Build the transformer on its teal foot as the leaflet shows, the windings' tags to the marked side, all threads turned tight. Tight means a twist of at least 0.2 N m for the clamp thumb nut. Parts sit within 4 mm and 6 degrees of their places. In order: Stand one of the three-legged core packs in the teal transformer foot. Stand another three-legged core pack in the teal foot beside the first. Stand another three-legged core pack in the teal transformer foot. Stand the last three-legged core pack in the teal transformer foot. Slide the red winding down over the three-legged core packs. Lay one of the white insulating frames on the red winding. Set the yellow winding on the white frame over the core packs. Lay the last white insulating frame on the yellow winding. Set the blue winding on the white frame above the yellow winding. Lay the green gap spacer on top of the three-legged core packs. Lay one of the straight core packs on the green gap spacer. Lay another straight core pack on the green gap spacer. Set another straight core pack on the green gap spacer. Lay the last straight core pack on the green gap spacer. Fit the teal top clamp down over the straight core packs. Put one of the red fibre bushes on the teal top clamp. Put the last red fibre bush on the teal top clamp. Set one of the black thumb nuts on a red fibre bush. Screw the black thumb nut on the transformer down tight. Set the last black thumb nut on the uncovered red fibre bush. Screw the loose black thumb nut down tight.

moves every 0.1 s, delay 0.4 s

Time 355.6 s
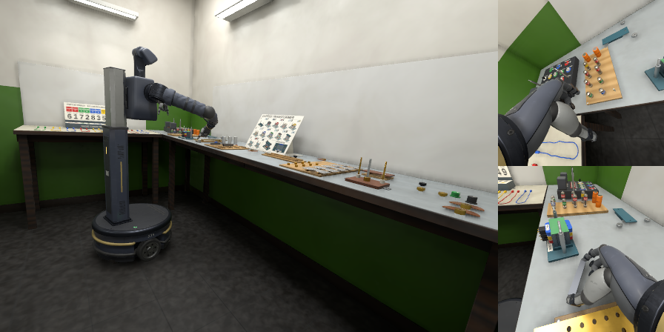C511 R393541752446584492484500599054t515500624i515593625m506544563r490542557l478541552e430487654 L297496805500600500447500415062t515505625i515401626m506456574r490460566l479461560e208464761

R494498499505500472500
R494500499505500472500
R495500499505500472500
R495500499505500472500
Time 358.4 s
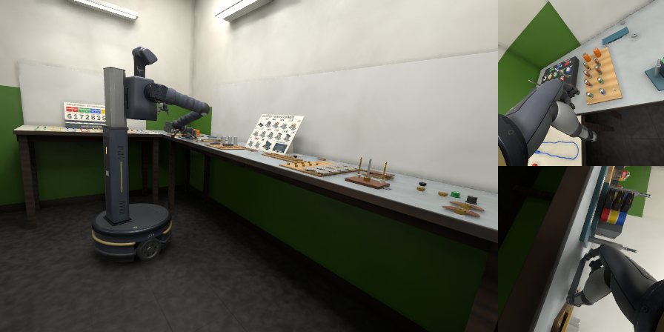C511 R390545751585550513485501599055t515499624i515593625m506545563r490542556l478542551e414483684 L297496805500600500447500415062t515505625i515401626m506456574r490460566l479461560e208464761

Rt500495500i500506500m500499503r500499502l500499501
Rm500499506r500497503l500500503
Rr500498506l500499503
Rm500500506r500499504l501498506
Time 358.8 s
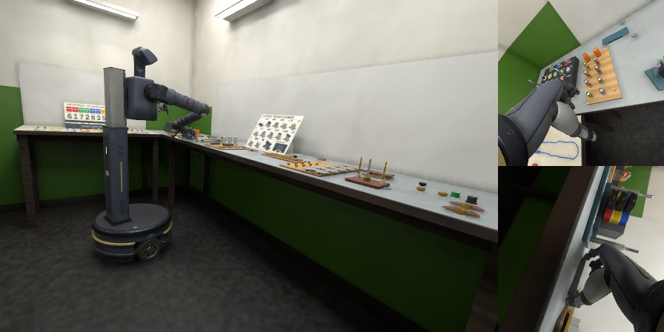C511 R390545751585550513485501599060t515496624i515597625m506545563r490542556l478542551e414484684 L297496805500600500447500415062t515505625i515401626m506456574r490460566l479461560e208464761

Rm500500505r500500503
Rm500499505r500500502l500500503
Rr500500502l500500502
Rr500500502
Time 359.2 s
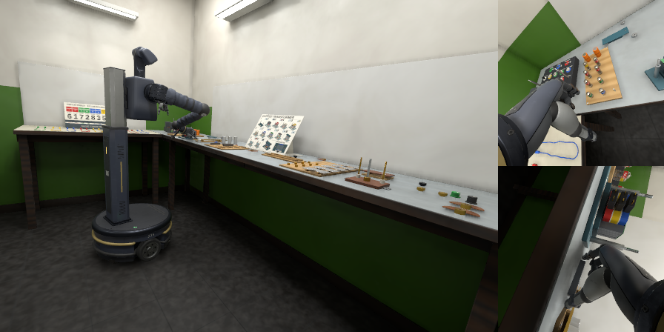C511 R390545751585550513485501599066t515492624i515601625m506544569r490540561l478540555e414484684 L297496805500600500447500415062t515505625i515401626m506456574r490460566l479461560e208464761

Rr500500502
Rr500500502
R500497500
R500490500
R500484500
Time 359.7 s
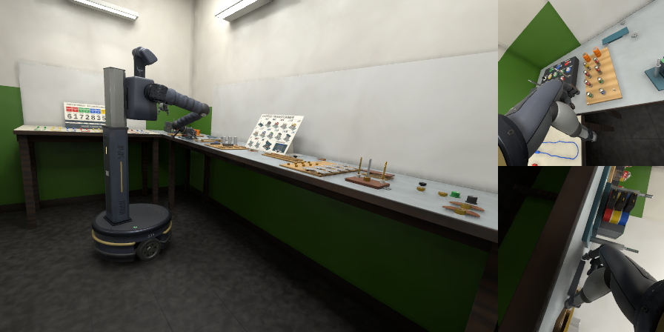C511 R390545751585550513485501599066t515492624i515601625m506543574r490540565l478539559e414484684 L297496805500600500447500415062t515505625i515401626m506456574r490460566l479461560e208464761

R500481499
R500484499499500503500
R501490500499500507500
R502496500498500514500t500497499i500504499
R504497500497500521500e517491479
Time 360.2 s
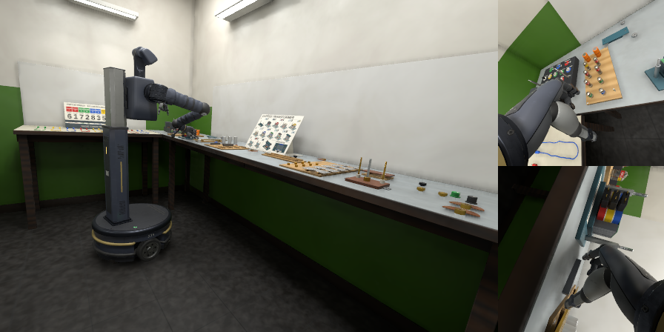C511 R390541751585550513485501599066t515492624i515601625m506543574r490540566l478539559e416481683 L297496805500600500447500415062t515505625i515401626m506456574r490460566l479461560e208464761

R506496501496500527500
R506496501495500531500
R506497500495499533500
R506498500495499533500
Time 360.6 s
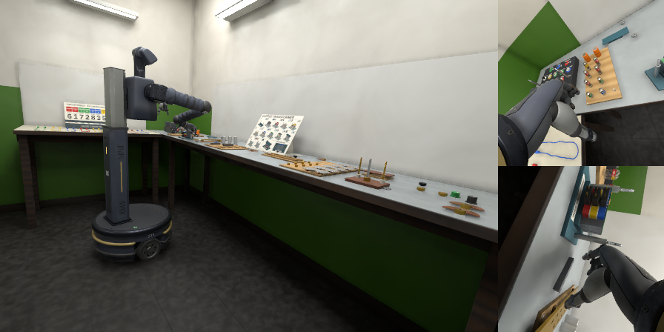C511 R390537751577563511485501599067t515490624i515602625m506543574r490540566l478539559e421478677 L297496805500600500447500415062t515505625i515401626m506456574r490460566l479461560e208464761

R506498501496500531500
R506498501496500528500
R505499501497500523500e506499484
R503500501498500516500e503498492
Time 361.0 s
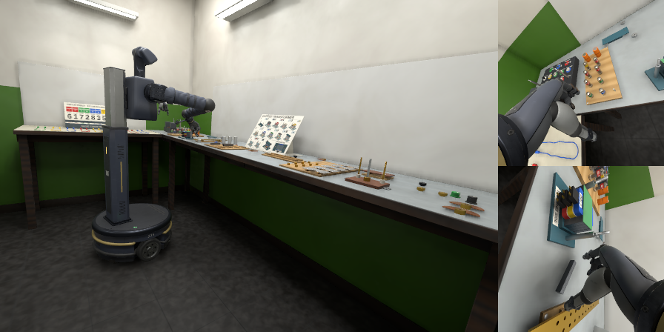C511 R391537751536593506484500599070t515489623i515603624m506543574r490540566l478539559e429476663 L297496805500600500447500415062t515505625i515401626m506456574r490460566l479461560e208464761

R501500500499500508500
R501500500500500503500
hold
hold
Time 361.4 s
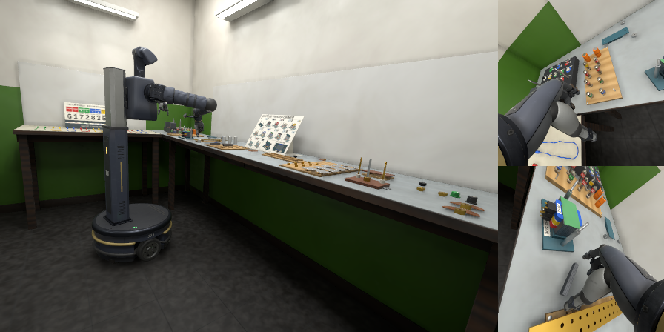C511 R392537752505600502484499599070t515489623i515603624m506543574r490540566l478539559e431475657 L297496805500600500447500415062t515505625i515401626m506456574r490460566l479461560e208464761

hold
hold
hold
hold
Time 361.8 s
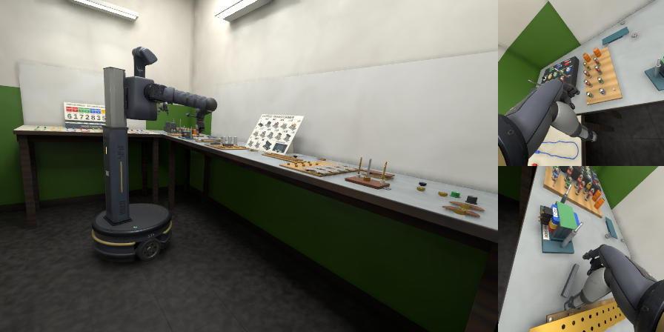C511 R392537752500600502484498599070t515489623i515603624m506543574r490540566l478539559e431475656 L297496805500600500447500415062t515505625i515401626m506456574r490460566l479461560e208464761

hold
R500507499
R500514499
R500518500499501500500
R500517500
R500511500
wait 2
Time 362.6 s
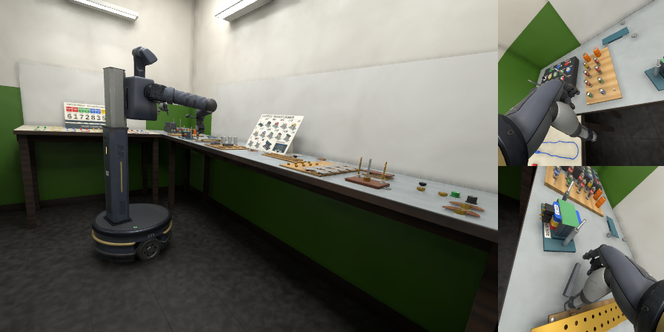C511 R392541751500600501484499599070t515489623i515603624m506543574r490540566l478539559e431478656 L297496805500600500447500415062t515505625i515401626m506456574r490460566l479461560e208464761

Rt500509501i500496501
Ri500495501
Rt500508501i500495501
Rt500506500i500501499
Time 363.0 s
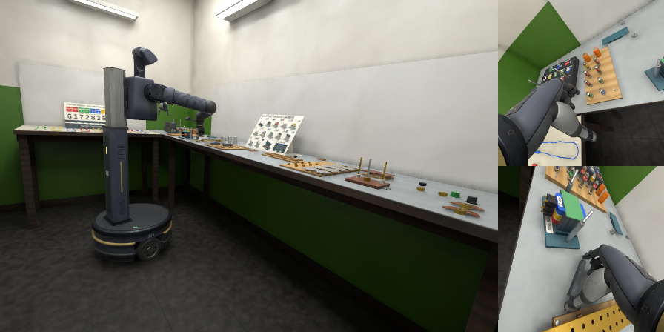C511 R392545752500600501485499599070t515489623i515603624m506543574r490540566l478539559e431480657 L297496805500600500447500415062t515505625i515401626m506456574r490460566l479461560e208464761

Rt500505501
Rt500512502i500497501m500500498r500501498l501500499
Rt500517502i500489502m500500497r500500497l501500497
Rt500519501i500486502m500500497
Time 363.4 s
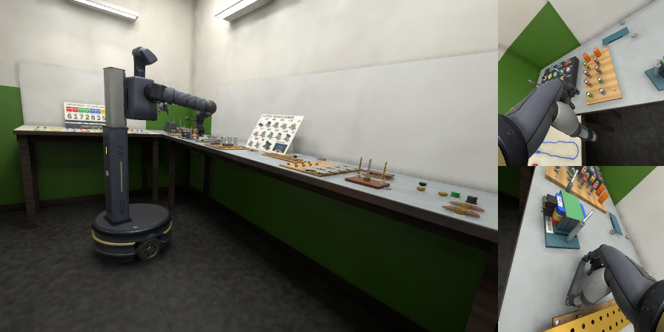C511 R392545752500600501485499599057t515498624i515596626m506543574r490540566l478539559e431479657 L297496805500600500447500415062t515505625i515401626m506456574r490460566l479461560e208464761

Rt501516500i501485502m500500497r500500497
Rm500500497r500500497l501500498
Rm500500497l501501498
Ri500486502m500500497r500500497l500501498
hold
Rt500512501i500490502m500500498l500500499
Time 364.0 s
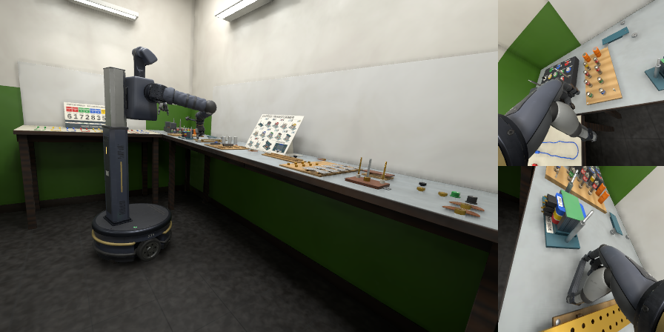C511 R392545752500600501485499599054t515501625i516595627m506543569r490540561l479540555e431479657 L297496805500600500447500415062t515505625i515401626m506456574r490460566l479461560e208464761

Rt500504501i500496501m500500501r500500501
Rt500499500i501500500l501500501
Rt500498500i500501500
Rt500497500i500503499
Rt500497500i500504499
Rt500493499i500506498m500500503r500500502l500500502
Rm500500505
Ri500502499m500500505r500500502l500500503
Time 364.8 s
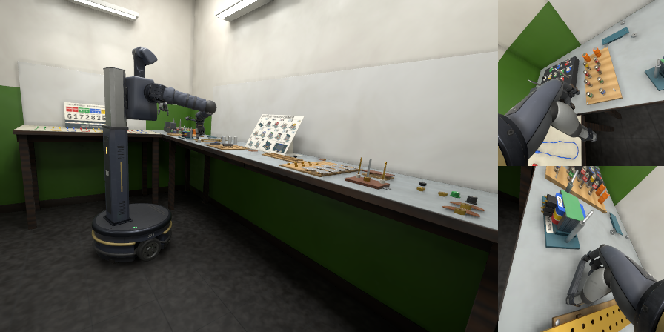C511 R392544752500600501485499599058t515498625i516597626m506543568r490540560l479540554e431479657 L297496805500600500447500415062t515505625i515401626m506456574r490460566l479461560e208464761

Rr500500502
Rm500500502r500500502
Rr500500502l500499501
Rr500500502
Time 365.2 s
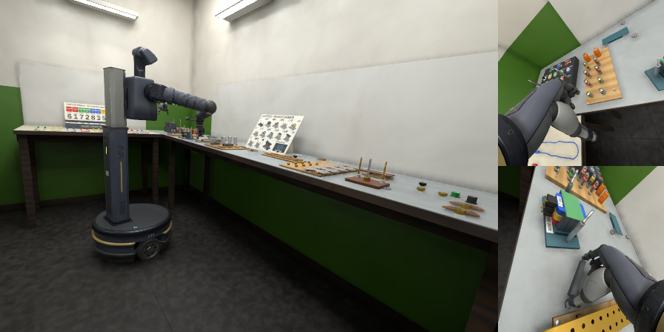C511 R392545752500600501485499599066t515491624i516600626m506543571r490540562l479540556e431479657 L297496805500600500447500415062t515505625i515401626m506456574r490460566l479461560e208464761

Rl500499501
hold
Rl500500501
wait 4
Rt500507501i499499500
Rt500508501
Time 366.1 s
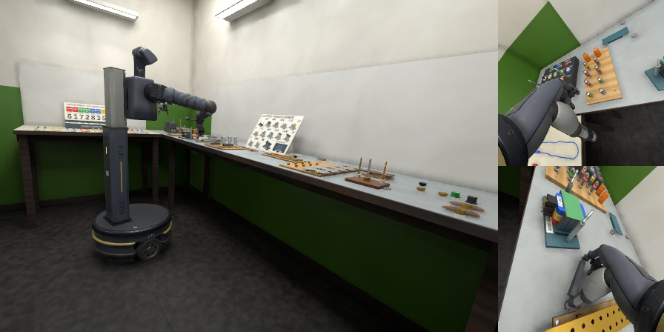C511 R392545752500600501485499599065t515491624i516599626m506543574r490540566l479539560e431479657 L297496805500600500447500415062t515505625i515401626m506456574r490460566l479461560e208464761

Ri500500499
Rt500502500i500506499
Rt500505501i500501500
Rt500511501i500493501m500500497r500500498l500500497
Rt500516501i500486502r500500497l501500497
Rt500514501m500500497
Rt500515501i500486502m500500497r500500497l501501498
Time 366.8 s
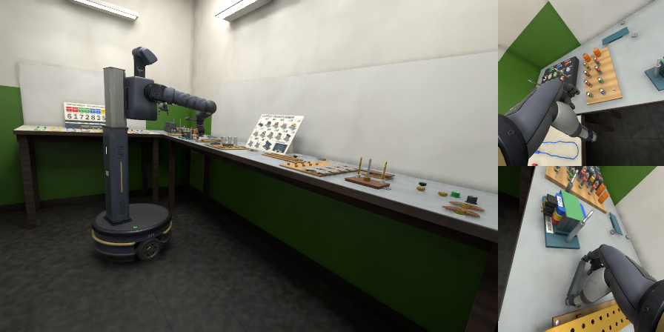C511 R392545752500600501485499599058t515498625i515598626m506543574r490540566l479539560e431479657 L297496805500600500447500415062t515505625i515401626m506456574r490460566l479461560e208464761

Rm500500497r500500497l500500498
Rm500500497l500500498
Rt501511501i501490502l500500499
Rt500504500i500497500m500500501r500500501
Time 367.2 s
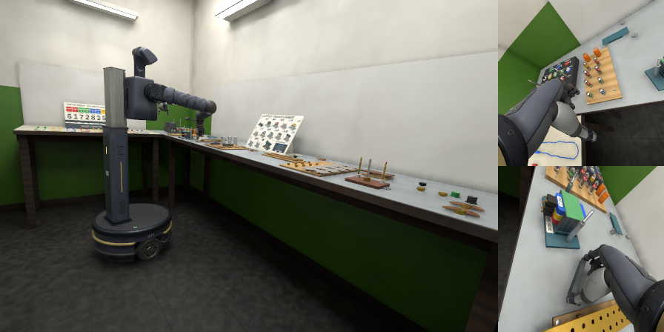C511 R392545752500600501485499599054t515501625i515595627m506543570r491540562l479540556e431479657 L297496805500600500447500415062t515505625i515401626m506456574r490460566l479461560e208464761

Rt500499500i500501500l500500501
Rt500498500i500501500
Rt500498500i500503499
Rt500497500i500504499
hold
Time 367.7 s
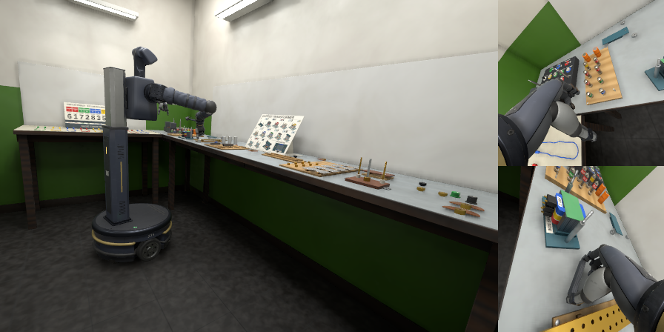C511 R392544752500600501485499599056t515499625i515596627m506543569r491540561l479540555e431479657 L297496805500600500447500415062t515505625i515401626m506456574r490460566l479461560e208464761

Rt500495499m500500502r500500502l500500502
Rt500496499i500502499m500500504
Rt500496499m500500504r499501503l500499502
Rr500500502l500500502
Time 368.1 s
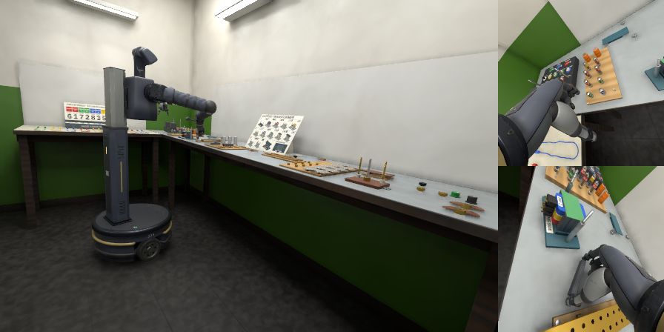C511 R392545751500600501485499599063t515494625i515601625m506543570r491540562l479540556e431480657 L297496805500600500447500415062t515505625i515401626m506456574r490460566l479461560e208464761

Ri500504499r500500502
Rm500500501
Rl501500501
hold
hold
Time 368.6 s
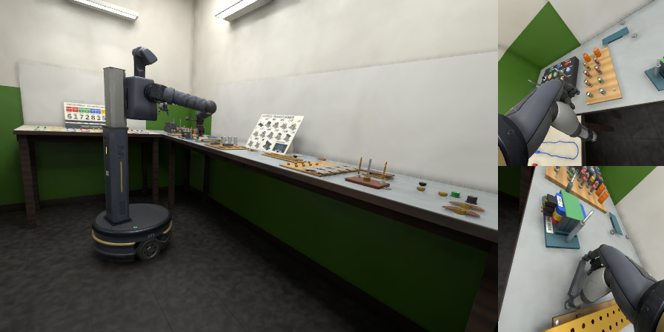C511 R392545752500600501485499599065t515491624i515599626m506543573r490540565l478539559e431479657 L297496805500600500447500415062t515505625i515401626m506456574r490460566l479461560e208464761

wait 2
Rt500507501i500496501
Rt500508501i500495501
Ri500495500
Rt500504500i500496500
Rt500504500i500496500
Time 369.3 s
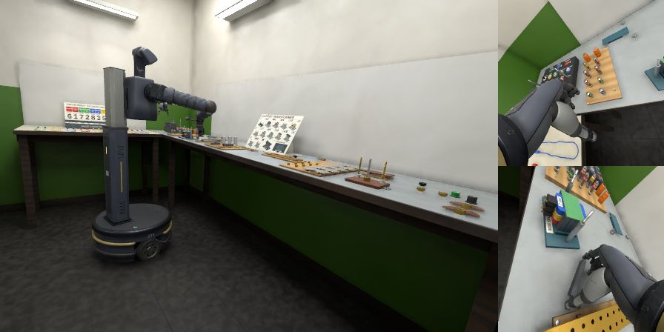C511 R392545752500600501485499599066t515492624i515602625m506543574r490540566l479539559e431479657 L297496805500600500447500415062t515505625i515401626m506456574r490460566l479461560e208464761

Rt500504500i500495500
Ri500496501
Rt500510501i500490501m500500498r500501498l500500498
Rt501516501i501484502m500500497r500500497
Rt501517501i501484501m500500497l500500497
Rt501517501i501483501m500500497r500500497
Rm500500497r500500497l501500498
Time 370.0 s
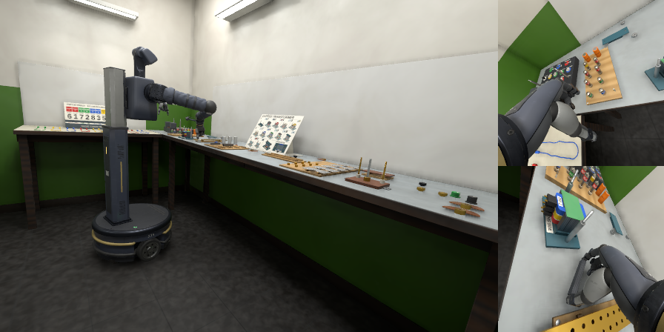C511 R392545752500600501485499599054t515500624i515595626m506543574r490540565l479539559e431480657 L297496805500600500447500415062t515505625i515401626m506456574r490460566l479461560e208464761

Rm500500497l501501498
Rt500517500m500500497r499500497l500501498
hold
Rm500500497r500501497l500500498
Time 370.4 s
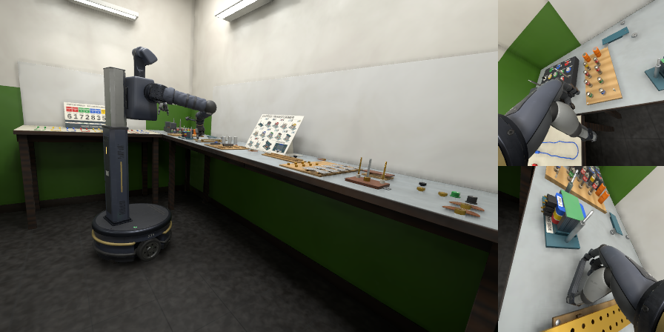C511 R392545752500600501485499599053t515500625i515594626m506543569r491540561l479539556e431479657 L297496805500600500447500415062t515505625i515401626m506456574r490460566l479461560e208464761

R500498500
R500497500m500500497r500501498l500501498
R500495500
R500493499
R500492499m500502499r500501499l500501499
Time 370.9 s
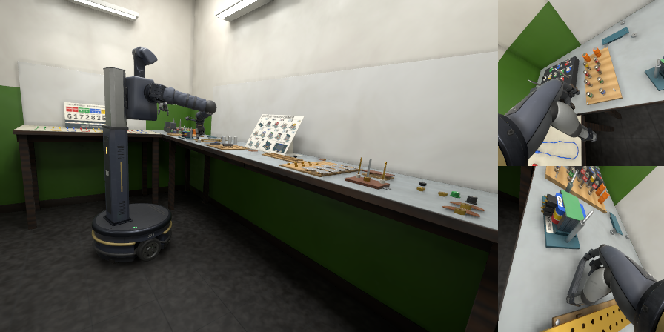C511 R392544752500600501485499599053t515500624i515594626m506543565r490541558l479540553e431479657 L297496805500600500447500415062t515505625i515401626m506456574r490460566l479461560e208464761

R500492500
hold
R500497500r499501499
hold
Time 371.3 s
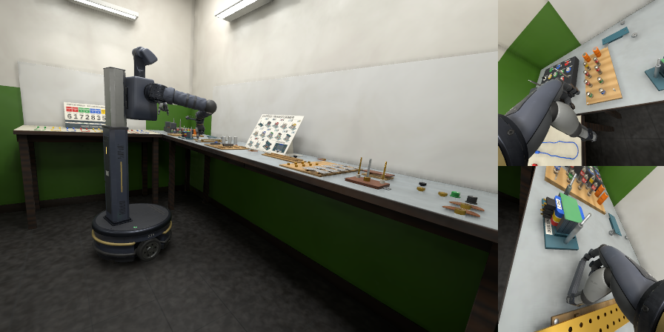C511 R392542751500600501485499599054t515500624i515594626m506544563r490542556l478542551e431478656 L297496805500600500447500415062t515505625i515401626m506456574r490460566l479461560e208464761

R500499500
hold
hold
hold
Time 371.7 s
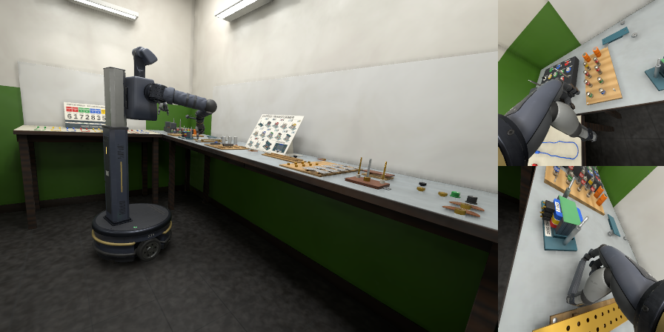C511 R392541751500600501485499599054t515500624i515594626m506545563r490543555l478542551e431478656 L297496805500600500447500415062t515505625i515401626m506456574r490460566l479461560e208464761

R500493500
R500486500
R500476500
R500470499e502481500
R499465500
R498465501500499500500
R494466503500497500500
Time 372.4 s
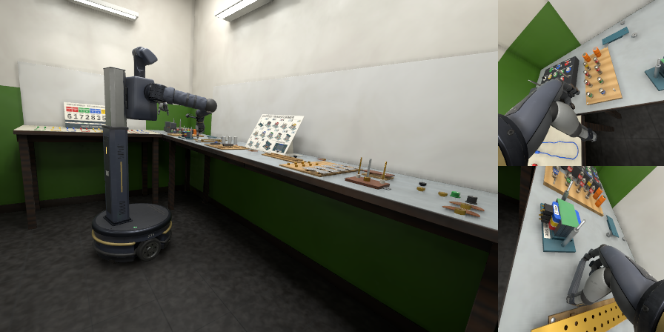C511 R392535752500600501485499599054t515500624i515594626m506545563r490543555l478542551e431475656 L297496805500600500447500415062t515505625i515401626m506456574r490460566l479461560e208464761

R490468506500494500500
R484473510500491500500
R479478514500489500500
R475485517499486500500
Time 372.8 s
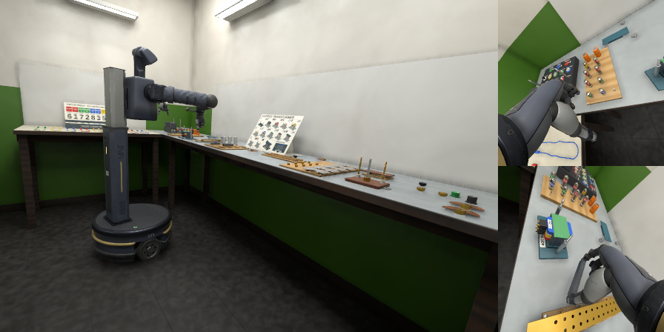C511 R391522752500600501484499599054t515500624i515594626m506545563r490543555l478542551e432467656 L297496805500600500447500415062t515505625i515401626m506456574r490460566l479461560e208464761

R473491519500484500500
R472497519500484501500e486500527
R472500519500484500500
R471500519500484500500
